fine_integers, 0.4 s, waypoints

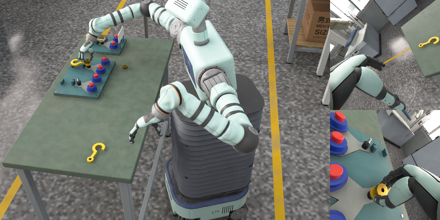R 571 -448 866, -1 -1 -100, 93 37 -1, 22, tips 12 22 104, 18 57 105, 3 56 105. L 391 426 1088, 0 0 -100, -100 0 0, 81, tips 13 10 103, 18 -89 104, 3 -89 105. Base. Camera 508 1342 2022, -15 -73 -66, -98 22 -2
57141,-44769,86628,-17646,-25920,201,2207,1180,2169,10431,1785,5690,10514,314,5583,10513,39128,42641,108841,22198,-22219,-21,8060,1269,1029,10332,1784,-8899,10428,347,-8948,10526,0,0,0

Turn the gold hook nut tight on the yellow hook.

57280,-44558,86663,-26622,-16575,95,742,1428,3266,10145,1718,4929,10309,330,5358,10447,39186,42644,108824,22195,-22220,-6,8060,1268,1029,10332,1784,-8899,10428,347,-8948,10526,6,2,-6
